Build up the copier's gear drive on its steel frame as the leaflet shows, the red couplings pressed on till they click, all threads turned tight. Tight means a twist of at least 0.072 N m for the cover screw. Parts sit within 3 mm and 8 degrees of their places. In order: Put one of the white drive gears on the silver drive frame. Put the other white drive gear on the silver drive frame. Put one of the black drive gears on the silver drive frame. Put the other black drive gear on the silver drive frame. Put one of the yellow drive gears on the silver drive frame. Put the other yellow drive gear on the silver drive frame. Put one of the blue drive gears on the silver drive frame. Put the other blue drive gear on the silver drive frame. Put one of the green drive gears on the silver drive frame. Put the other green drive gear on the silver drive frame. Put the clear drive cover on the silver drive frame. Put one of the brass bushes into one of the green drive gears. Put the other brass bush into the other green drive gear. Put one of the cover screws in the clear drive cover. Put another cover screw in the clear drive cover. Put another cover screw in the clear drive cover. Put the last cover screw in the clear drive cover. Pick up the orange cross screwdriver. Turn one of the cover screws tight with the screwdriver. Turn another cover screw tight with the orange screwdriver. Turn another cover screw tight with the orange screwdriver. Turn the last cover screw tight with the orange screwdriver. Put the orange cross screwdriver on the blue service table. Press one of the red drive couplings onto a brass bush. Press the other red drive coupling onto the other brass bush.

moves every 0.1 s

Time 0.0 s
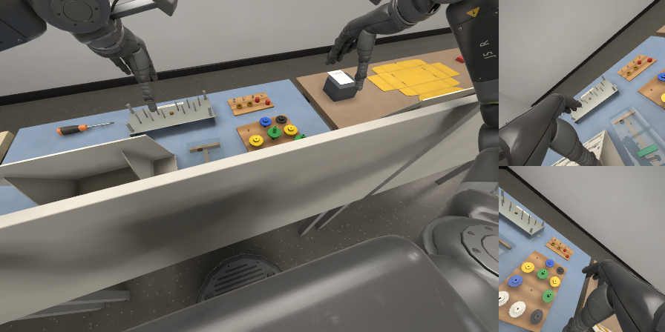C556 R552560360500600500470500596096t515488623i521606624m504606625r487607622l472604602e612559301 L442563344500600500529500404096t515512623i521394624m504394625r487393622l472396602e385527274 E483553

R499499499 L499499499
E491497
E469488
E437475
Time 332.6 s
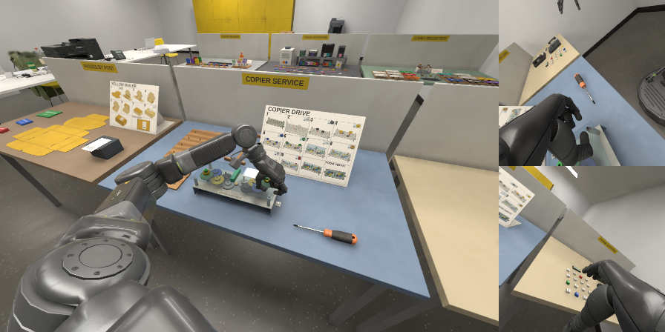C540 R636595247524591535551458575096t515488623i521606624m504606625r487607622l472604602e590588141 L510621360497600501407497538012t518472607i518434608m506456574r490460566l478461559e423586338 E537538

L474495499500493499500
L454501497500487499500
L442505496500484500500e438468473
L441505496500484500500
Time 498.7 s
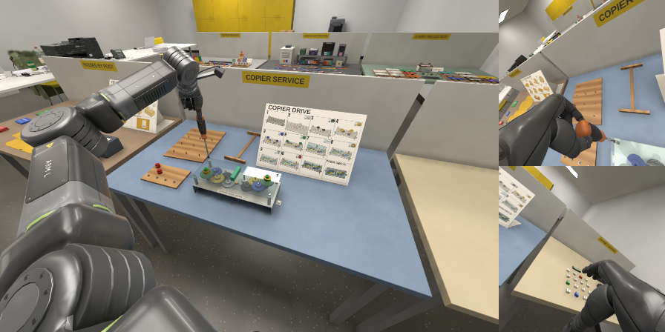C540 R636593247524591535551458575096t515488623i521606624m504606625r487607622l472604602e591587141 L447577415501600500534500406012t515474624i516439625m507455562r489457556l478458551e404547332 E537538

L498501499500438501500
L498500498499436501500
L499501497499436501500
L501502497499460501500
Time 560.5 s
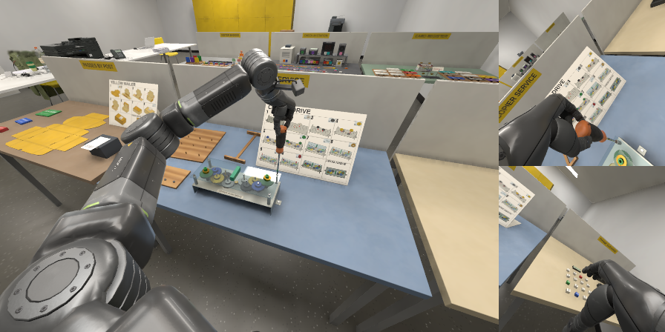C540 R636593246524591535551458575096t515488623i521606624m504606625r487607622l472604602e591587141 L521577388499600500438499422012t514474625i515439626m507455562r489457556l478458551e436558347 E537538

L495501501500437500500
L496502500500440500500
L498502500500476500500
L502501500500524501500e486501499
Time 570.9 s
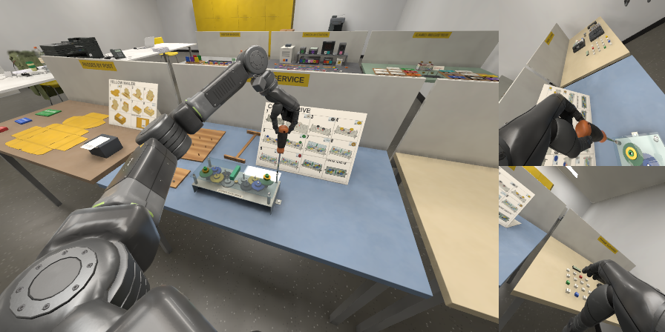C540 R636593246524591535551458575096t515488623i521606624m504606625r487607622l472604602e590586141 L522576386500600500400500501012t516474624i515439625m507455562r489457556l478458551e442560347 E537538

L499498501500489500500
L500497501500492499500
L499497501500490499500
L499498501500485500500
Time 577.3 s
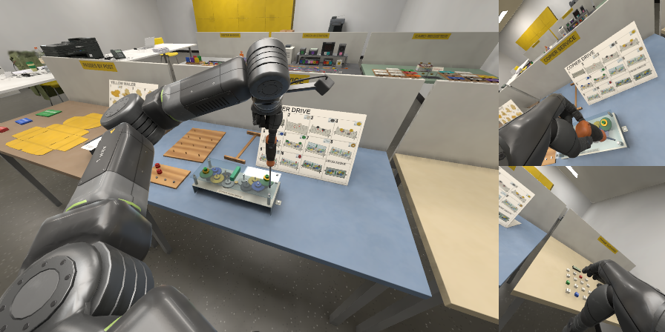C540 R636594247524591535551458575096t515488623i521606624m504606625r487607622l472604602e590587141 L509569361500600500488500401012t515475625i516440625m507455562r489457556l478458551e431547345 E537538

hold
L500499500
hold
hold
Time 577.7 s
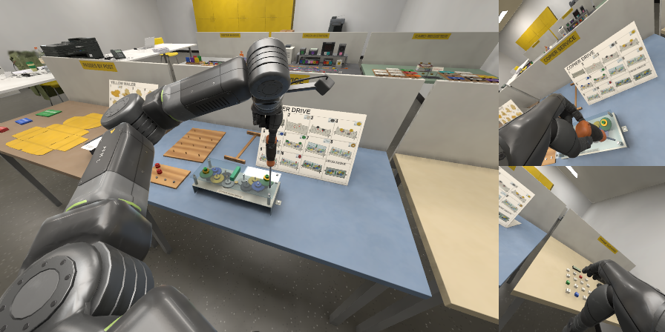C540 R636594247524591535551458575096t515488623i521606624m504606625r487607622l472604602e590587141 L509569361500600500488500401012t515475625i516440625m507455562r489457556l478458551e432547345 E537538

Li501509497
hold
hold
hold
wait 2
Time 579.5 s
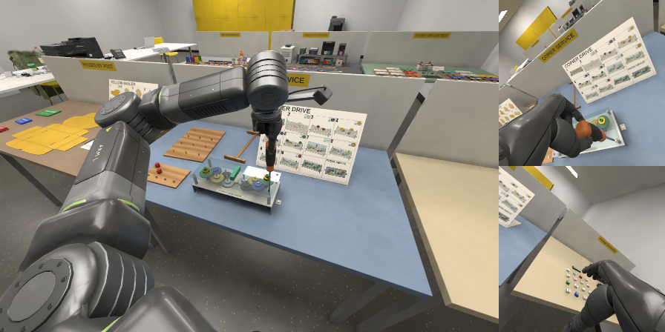C540 R636593246524591535551458575096t515488623i521606624m504606625r487607622l472604602e590587141 L509573360500600500488500401012t515475625i516440625m507455562r489457556l478458551e430545344 E537538

hold
hold
hold
hold
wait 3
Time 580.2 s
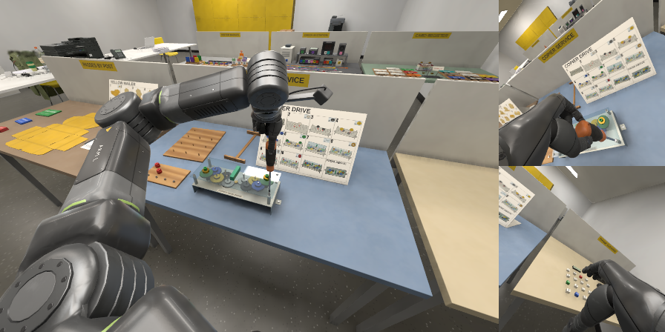C540 R636593246524591535551458575096t515488623i521606624m504606625r487607622l472604602e590587141 L509573360500600500488500401012t515475625i516440625m507455562r489457556l478458551e430545344 E537538

L499500500
L499501500
L499502501
L500502501
L500502500
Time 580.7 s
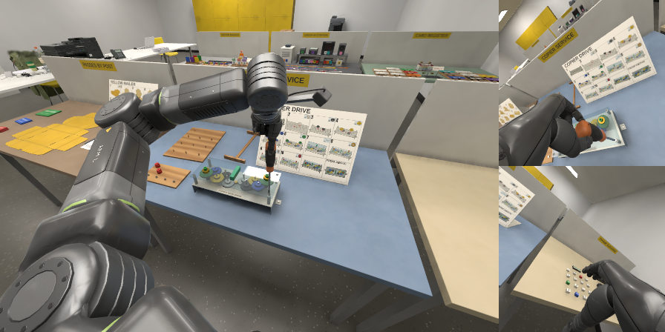C540 R636593246524591535551458575096t515488623i521606624m504606625r487607622l472604602e590587141 L508574360500600500488500401012t515475625i516440625m507455562r489457556l478458551e429546344 E537538

L500502500
hold
L500501500
L500501500
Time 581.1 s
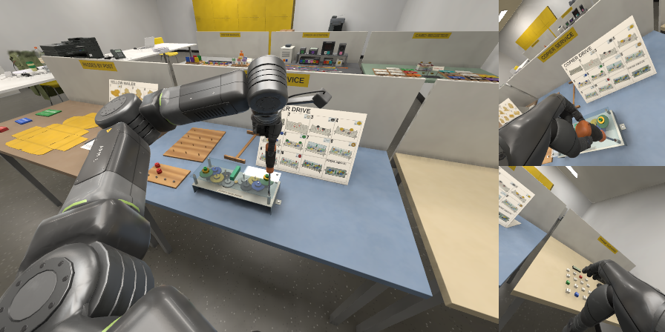C540 R636593246524591535551458575096t515488623i521606624m504606625r487607622l472604602e590587141 L509575360500600500489500401012t515475625i516440625m507455562r489457556l478458551e429546344 E537538

L500502500
hold
L499502501
L499499501
hold
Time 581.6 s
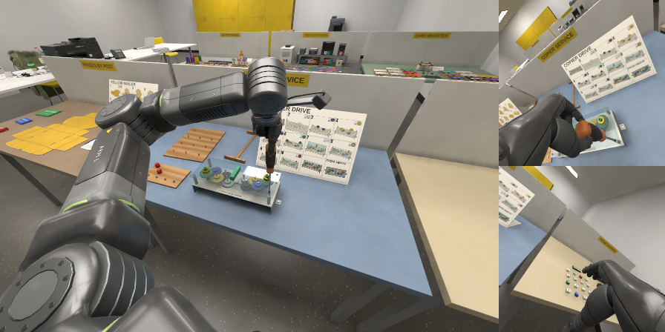C540 R636593246524591535551458575096t515488623i521606624m504606625r487607622l472604602e590587141 L509575360500600500488500401012t515475625i516440625m507455562r489457556l478458551e429546344 E537538

hold
hold
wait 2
L500501500500510500500
L501502501500523500500
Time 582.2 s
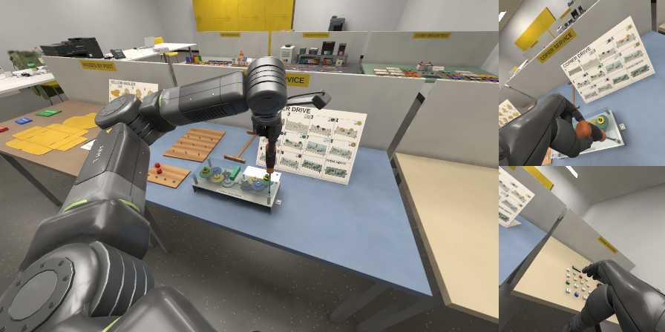C540 R636593246524591535551458575096t515488623i521606624m504606625r487607622l472604602e590587141 L509575360500600500484500401012t515475625i516440625m507455562r489457556l478458551e428547344 E537538

L501502501499537500500
L501502501499547500500
L501502501500553499500
L501502501500555499500
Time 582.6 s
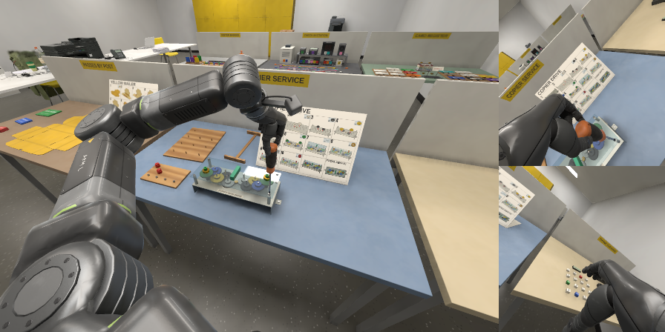C540 R636593246524591535551458575096t515488623i521606624m504606625r487607622l472604602e591587141 L510576360499600500430499428012t515475625i516440625m507455562r489457556l478458551e418551341 E537538

L501502501500555499500e489507495
L502501501499555499500
L502501500499555500500
L502501499500553500500
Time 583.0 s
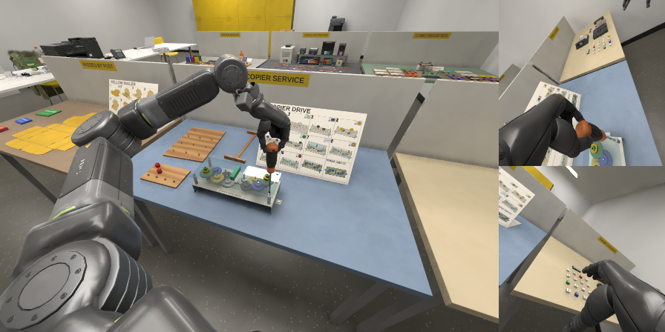C540 R636593246524591535551458575096t515488623i521606624m504606625r487607622l472604602e591587141 L510576360499600500400499497012t516475625i516440625m507455562r489457556l478458551e417554341 E537538

L502500499500537499500
L501500500499518499500
hold
L499500500500500500500
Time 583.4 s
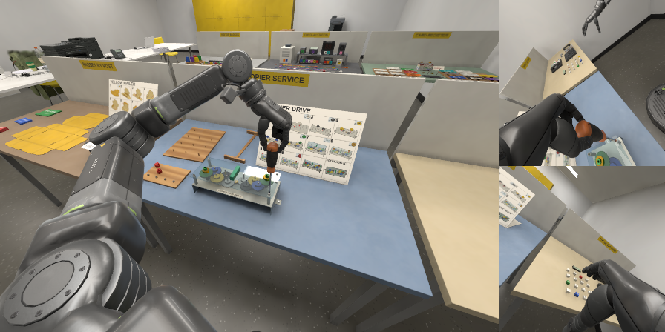C540 R636593246524591535551458575096t515488623i521606624m504606625r487607622l472604602e590587141 L511576359500600500405500530012t516475625i516440625m507455562r489457556l478458551e422555343 E537538

hold
hold
L500499501500498500500
L500497501500495500500e495496498
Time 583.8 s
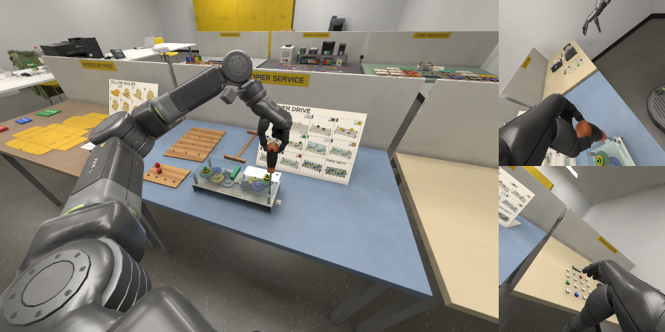C540 R636593246524591535551458575096t515488623i521606624m504606625r487607622l472604602e591587141 L511576359500600500404500529012t516475625i516440625m507455562r489457556l478458551e422555343 E537538

L500497501500490500500
L499497501500484500500
L499499501500475500500
L498500501500465500500
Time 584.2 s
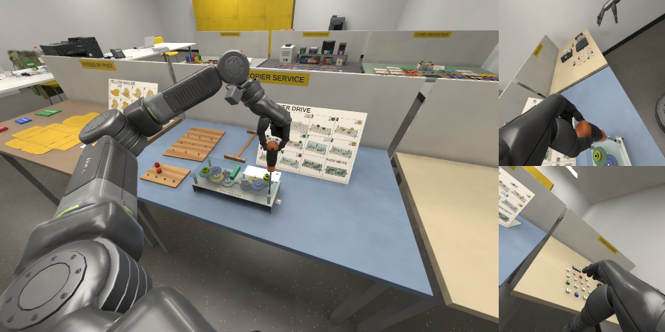C540 R636592246524591535551458575096t515488623i521606624m504606625r487607622l472604602e591586141 L510575359500600500400500507012t516475625i516440625m507455562r489457556l478458551e418553341 E537538

L498500501500456500500
L498500501500449500500
L498500501500445500500e502490500
L498501501500443500500
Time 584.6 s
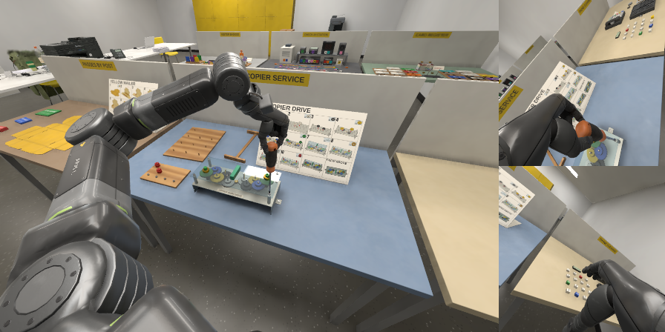C540 R636593246524591535551458575096t515488623i521606624m504606625r487607622l472604602e591586141 L510575360500600500418500443012t516475625i516440625m507455562r489457556l478458551e415551339 E537538

L498501501500441500500t500489497i501508498
L498502500499440500500e540487515
hold
L501502501500510501500
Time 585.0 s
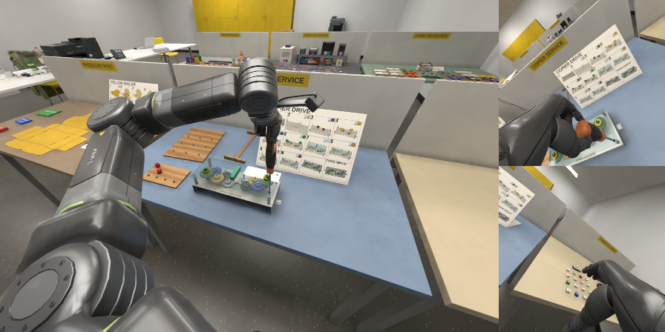C540 R636593246524591535551458575096t515488623i521606624m504606625r487607622l472604602e590587141 L509576360501600500476500403012t515474624i515439625m507455562r489457556l478458551e426547343 E537538

L501502502500545501500
L499502501500558500500
L500502500499559500500e476509490
L502501500499558500500
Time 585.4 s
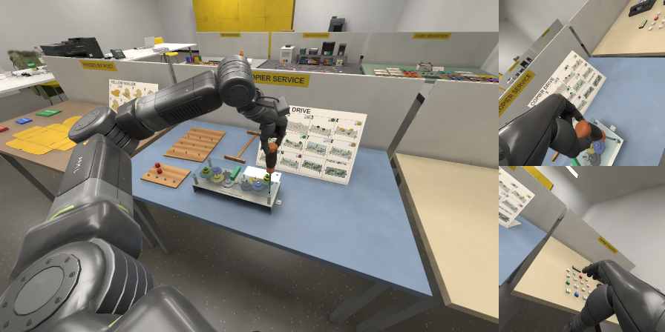C540 R636593246524591535551457575096t515488623i521606624m504606625r487607622l472604602e591587141 L510576360499600500419500441012t515474624i515439625m507455562r489457556l478458551e416551340 E537538

L503501500500556500500
L503501500500556499500
L502501499499555499500
L501499499499537499500
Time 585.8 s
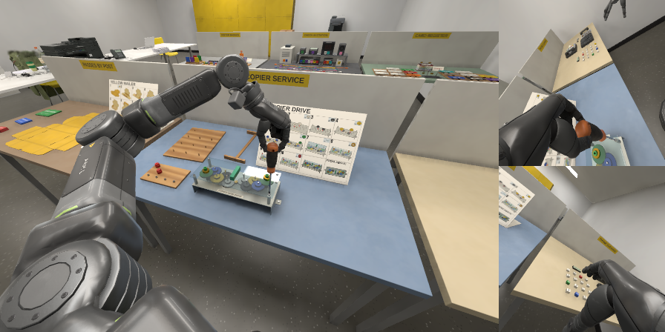C540 R636593246524591535551458575096t515488623i521606624m504606625r487607622l472604602e591587141 L510576359500600501401500514012t515474624i515439625m507455562r489457556l478458551e419554341 E537538

L501498500499515500500
L500497500499496500500
L499497501500486500500
L498498501500476500500e487493494
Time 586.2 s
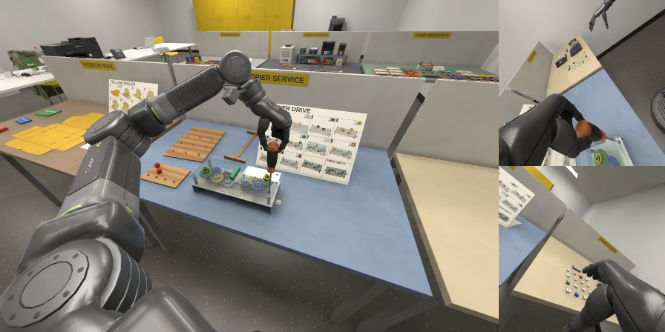C540 R636593246524591535551458575096t515488623i521606624m504606625r487607622l472604602e590587141 L511575359500600500402500519012t515474624i515439625m507455562r489457556l478458551e420554342 E537538

L499499501500467500500
L498500501500458500500
L498501501500451501500
L498501501500446501500
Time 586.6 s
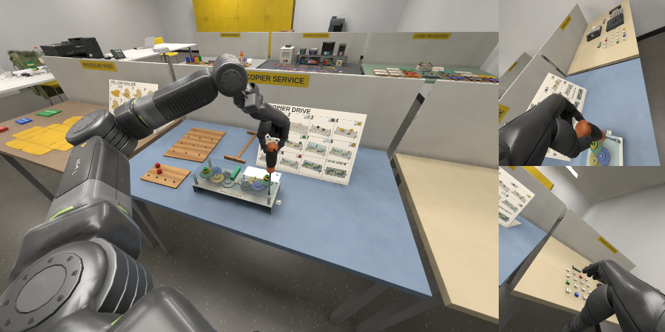C540 R636593246524591535551458575096t515488623i521606624m504606625r487607622l472604602e591587141 L510576360499600500407499463012t515474624i515439625m507455562r489457556l478458551e415552339 E537538

L499501501500445500500
L499501501500443500500
Re500500499 L498502501500441500500e534486512
L498502500500454500500
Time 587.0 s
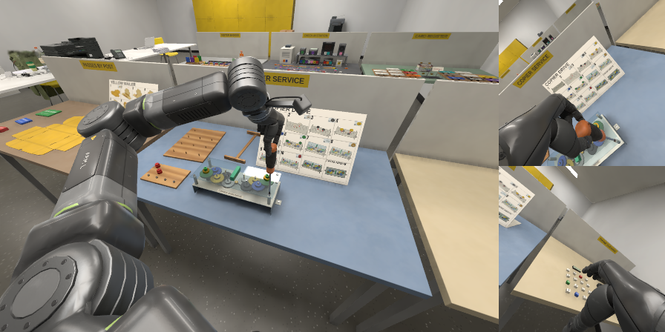C540 R636593246524591535551458575096t515488623i521606624m504606625r487607622l472604602e591587141 L509576360500600500460500408012t515474624i515439625m507455562r489457556l478458551e423548342 E537538

L500502500500496501500
L501502501499536501500
L500502502499555501500
L500502501499556500500
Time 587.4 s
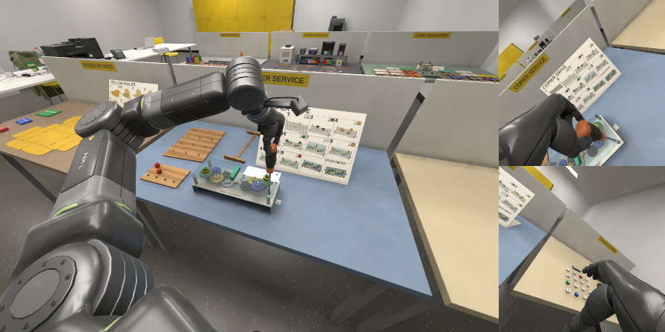C540 R636593246524591535551458575096t515488623i521606624m504606625r487607622l472604602e590586141 L509576360499600500438500421012t515474624i515439625m507455562r489457556l478458551e418550341 E537538

L502502500499556499500e484506493
L503501500499556499500
L502501500500556499500
L502501500500557499500
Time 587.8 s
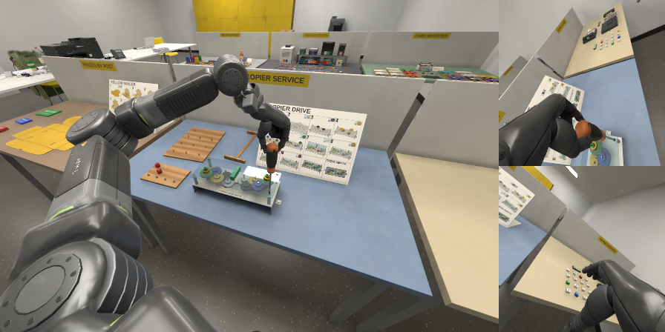C540 R636593246524591535551458575096t515488623i521606624m504606625r487607622l472604602e591586141 L510576360499600500401499487012t515474624i515439625m507455562r489457556l478458551e416552340 E537538

L502500499499546499500
L501498500499525499500
L500497500500503500500
L499497501500490500500
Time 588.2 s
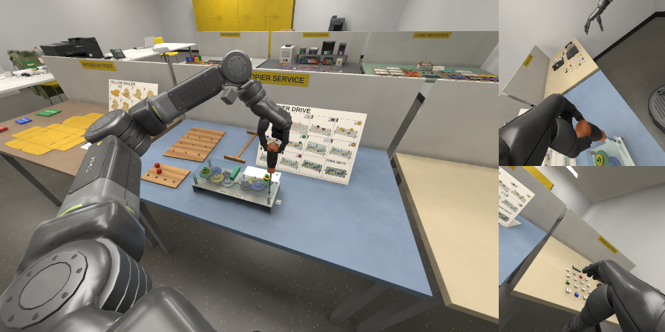C540 R636593246524591535551458575096t515488623i521606624m504606625r487607622l472604602e590586140 L511576359500600500403500526012t515474624i515439625m507455562r489457556l478458551e421554342 E537538

L499498501500480500500
L499499501500471500500
L499500501500461500500
L498500501500453500500e486491493
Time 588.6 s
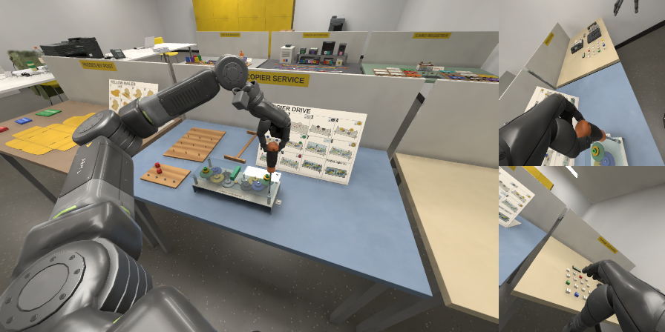C540 R636593246524591535551458575096t515488623i521606624m504606625r487607622l472604602e591586141 L510575360500600500401500488012t515474624i515439625m507455562r489457556l478458551e416553340 E537538

L498500501500447500500
L498501501500445500500
L498501501499445500500
L498502501499442500500
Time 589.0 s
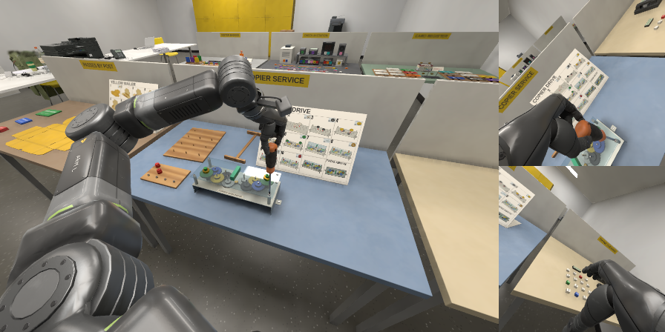C540 R636593246524591535551458575096t515488623i521606624m504606625r487607622l472604602e591586141 L509576360500600500436500424012t515474624i515439625m507455562r489457556l478458551e417549340 E537538

L498502500500442501500e540487514
L500502500500477501500
L502502501499523501500
L500502502499551501500
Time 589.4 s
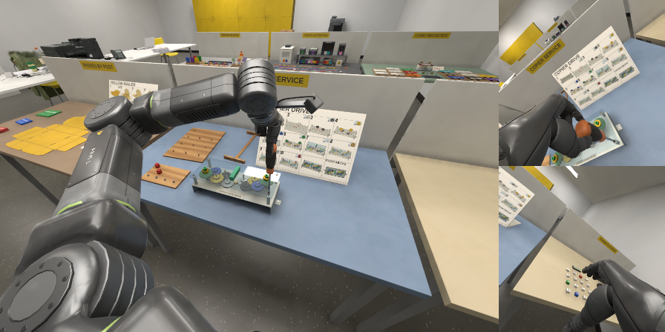C540 R636594247524591535551458575096t515488623i521606624m504606625r487607622l472604602e590586141 L509576360500600500462500408012t515474624i515439625m507455562r489457556l478458551e422547343 E537538

L499502501499557500500e468511488
L500501500499555500500
L503501500499555500500
L504502500500556499500
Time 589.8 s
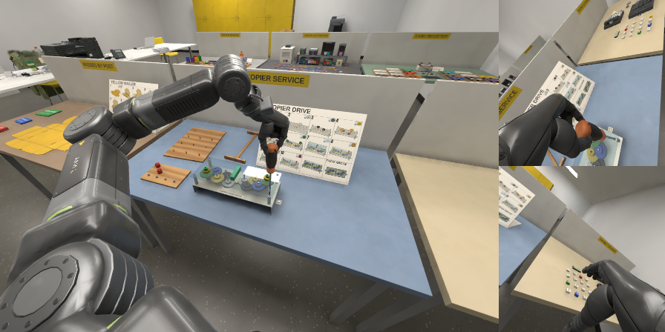C540 R636593246524591535551458575096t515488623i521606624m504606625r487607622l472604602e591586141 L510576360499600500408499461012t515474624i515439625m507455562r489457556l478458551e415551339 E537538

L503501500499557499500
L502501499499553499500
L501501499499536499500e518501508
hold
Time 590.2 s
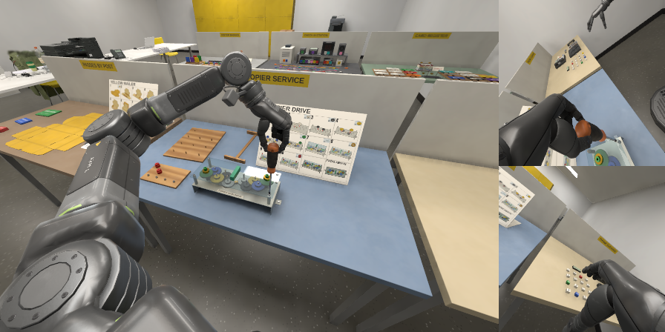C540 R636593246524591535551458575096t515488623i521606624m504606625r487607622l472604602e590586141 L511576359500600500404500527012t515474624i515439625m507455562r489457556l478458551e421553342 E537538

hold
hold
L500499500500499500500
L500497501500496500500
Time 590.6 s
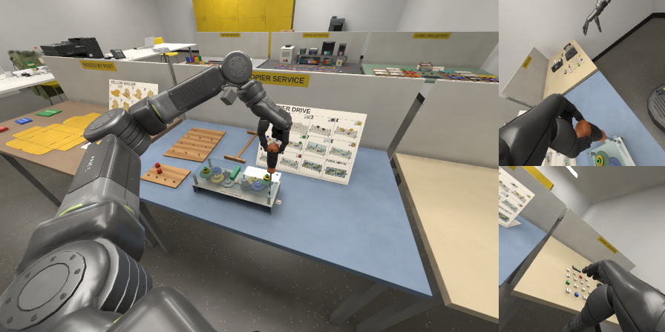C540 R636593246524591535551458575096t515488623i521606624m504606625r487607622l472604602e591586141 L511576359500600500404500529012t515474624i515439625m507455562r489457556l478458551e421553342 E537538

L500497501500490500500
L499497501499484500500
L499498501500475500500
L498499501500465501500
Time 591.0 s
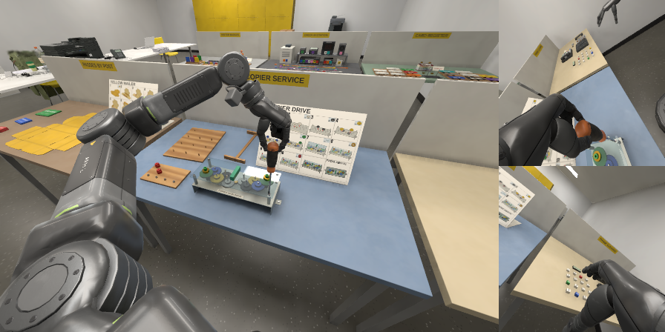C540 R636593246524591535551458575096t515488623i521606624m504606625r487607622l472604602e591586141 L511575359500600500400500507012t515474624i515439625m507455562r489457556l478458551e418552341 E537538

L498500501500456501500
L498501501500449500500
L498501501500446500500
L498501501500446500500e512489506
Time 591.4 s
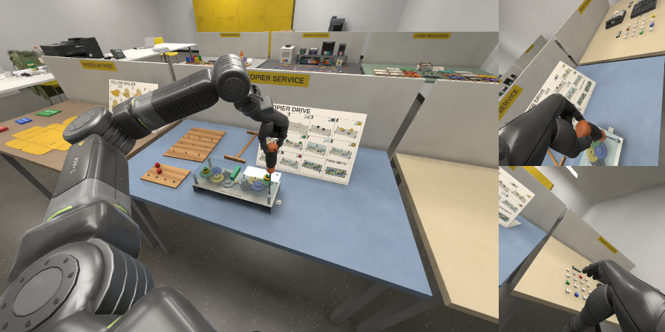C540 R636593246524591535551458575096t515488623i521606624m504606625r487607622l472604602e591586141 L510576360499600500418500443012t515474624i515439625m507455562r489457556l478458551e415550339 E537538

L499501501500444500500
L499502500500441500500e537485513
L499502500500461500500
L500502501499505501500
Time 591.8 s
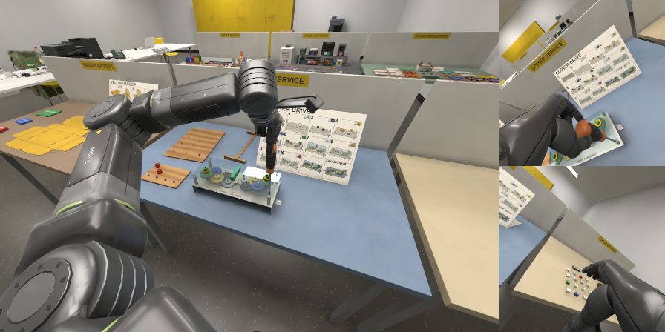C540 R636593246524591535551458575096t515488623i521606624m504606625r487607622l472604602e590586141 L509576360501600501476501403012t515474624i515439625m507455562r489457556l478458551e425546343 E537538

L501501502499542501500
L500501501499555500500
L500501500500556500500t502491498i502510497e475510490
L502501500500556500500
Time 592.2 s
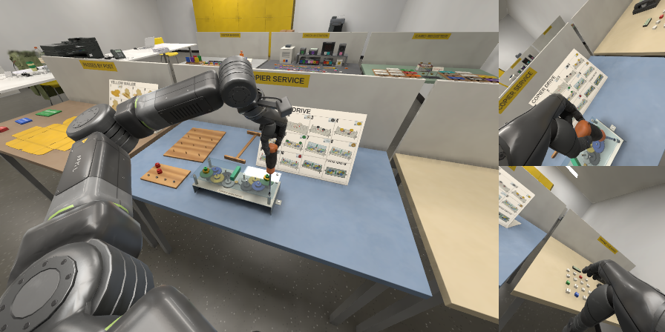C540 R636593247524591535551457575096t515488623i521606624m504606625r487607622l472604602e591586141 L510576360499600500421500438012t515474624i515439625m507455562r489457556l478458551e416550340 E537538

L503501500500556500500
L503501500499556499500
L502501500499557499500
L502500500499542499500e520502509
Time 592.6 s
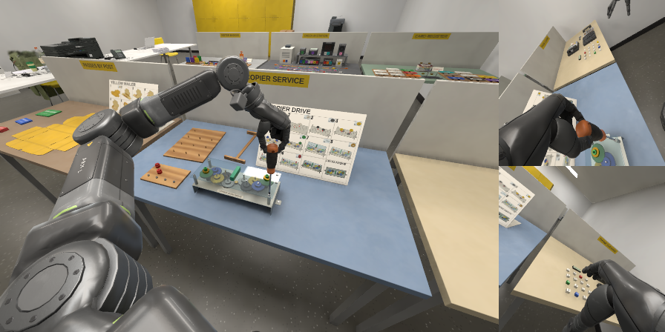C540 R636593247524591535551458575096t515488623i521606624m504606625r487607622l472604602e591586141 L510576360499600501401499511012t516474624i516439625m507455562r489457556l478458551e418553341 E537538

L501498500499519499500
L500497500499499500500
L499497500500488500500
L499498500500478500500
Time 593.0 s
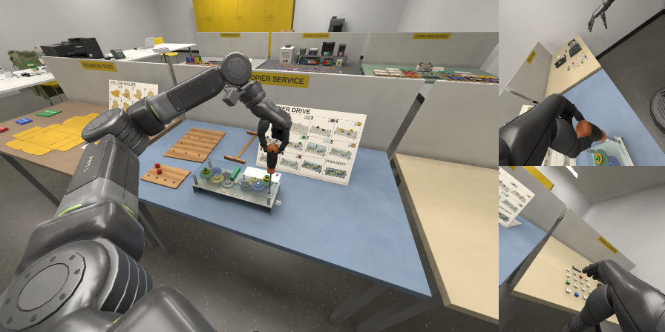C540 R636594247524591535551458575096t515488623i521606624m504606625r487607622l472604602e590586141 L511576359500600500402500520012t516474624i516439625m507455562r489457556l478458551e420553341 E537538

L499499501500469500500
L498500502500459500500
L498500502500451500500
L498500501500447500500
